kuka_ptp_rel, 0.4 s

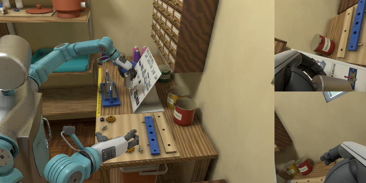R joints 42 35 17 138 75 -90 80, 443 -197 1148, 17 90 -40, 98 -18 2, 96, tips 15 -12 123, 21 106 124, 4 106 125. L joints 108 65 -79 102 78 -69 -3, 579 343 1058, 20 27 -94, -82 58 -1, 39, tips 16 -19 124, 24 -73 125, 7 -73 125. Torso joints 241. Base. Camera 393 -677 1616, 20 82 -54, 98 -22 3

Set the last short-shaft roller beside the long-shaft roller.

R: PTP_REL {A1 0.01, A2 0.02, A3 0.07, A4 0.05, A5 0.06, A6 -0.03, A7 0.03}
L: PTP_REL {A1 -4.48, A2 17.39, A3 0.77, A4 10.12, A5 1.80, A6 4.85, A7 -4.20}
L: GRIP(23.6)
